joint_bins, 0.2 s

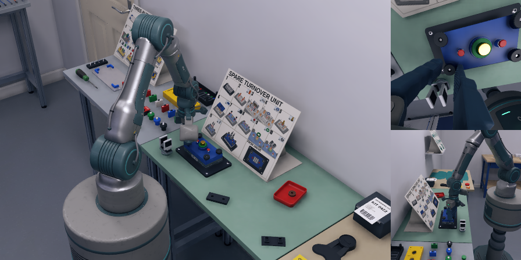R joints -16 35 118 1 27 -123, 483 130 928, -1 1 -100, -67 -74 0, 29. Torso joints 260. Base. Camera -745 -1081 2218, 59 56 -58, 68 -74 -2

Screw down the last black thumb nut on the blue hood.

128 129 127 126 128 82 83 128 128 128 128
